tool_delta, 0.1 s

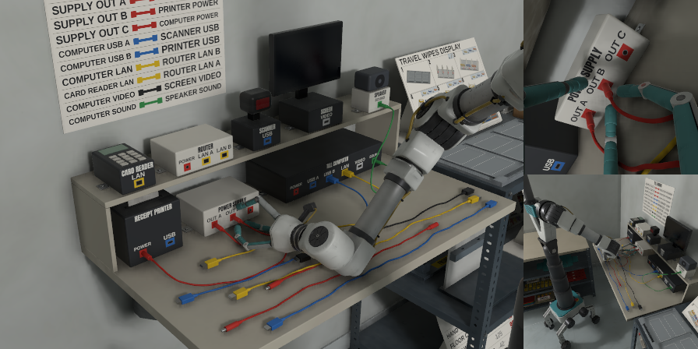R -51 744 1322, -62 24 74, 15 97 -18, 33, tips 0 -38 200, 14 7 200, -13 8 200. Base. Camera 1621, 0 42 91, 100 1 0

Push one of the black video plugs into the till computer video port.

R500496496t500500500i500500500m499500500 B500500500
